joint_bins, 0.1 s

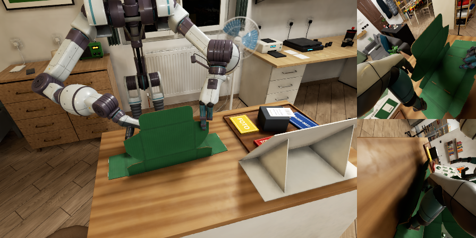R joints 47 41 -56 102 62 -45 -58, 673 -66 21, 55 3 -83, -5 100 0, 65, tips 21 0 154, 22 116 155, 9 54 93. L joints 54 34 -31 94 53 -86 6, 742 207 186, -13 0 -99, -88 45 11, 64, tips 21 0 154, 22 -114 155, 9 -54 93. Torso joints 565. Base. Camera 1359 -29 640, -80 16 -57, 23 97 -5

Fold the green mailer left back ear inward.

128 128 128 128 128 128 128 133 128 128 128 128 128 128 128 128 128 119 134 131 140 133 132 123 139 128 128 128 127 127 128 128 128 128 128 128 128 128
